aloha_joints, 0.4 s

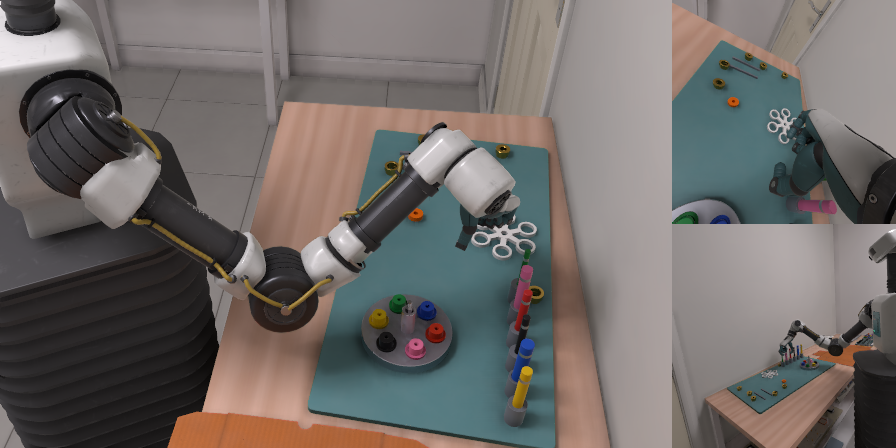R joints 39 19 94 45 -99 -24, 567 -265 126, -4 6 -100, 79 62 0, 26, tips 16 19 106, 16 76 107, 6 44 75, -10 40 66, -21 39 59. Torso joints 315. Base. Camera 29 -974 970, 28 66 -69, 92 -39 0
[0.683, 0.340, 1.645, 0.780, -1.733, -0.426, 0.27, 0.016, 0.019, 0.106, 0.016, 0.076, 0.107, 0.006, 0.044, 0.075, -0.010, 0.040, 0.066, -0.021, 0.039, 0.059, 0.315, 0.000, 0.000, 0.000]

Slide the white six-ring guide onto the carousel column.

[0.867, 0.082, 1.239, 0.365, -1.470, -0.439, 0.21, 0.016, 0.022, 0.106, 0.016, 0.071, 0.107, 0.006, 0.044, 0.072, -0.010, 0.040, 0.065, -0.021, 0.040, 0.058, 0.315, 0.000, 0.000, 0.000]
